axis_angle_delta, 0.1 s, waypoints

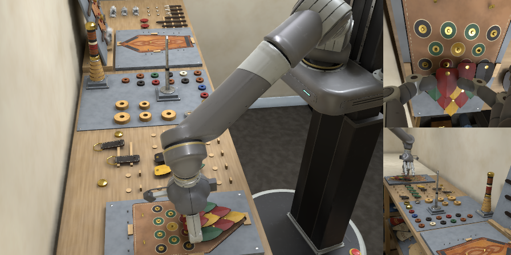R 597 291 52, -13 -10 -99, -21 -97 13, 34, tips 0 -30 158, 30 116 164, 0 27 160, -30 116 164. Base. Camera 864 953 861, -30 -75 -59, -93 36 2

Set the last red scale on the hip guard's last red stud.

position: 0.0 0.0 -1.8; rotation: 0.28 0.77 0.57 0.3; gripper: 3.0; thumb: 0.0 0.2 -0.1; index: 0.0 0.0 0.0; middle: 0.0 -0.2 -0.1; ring: 0.0 0.4 -0.4
base: 0.0 0.0 0.0
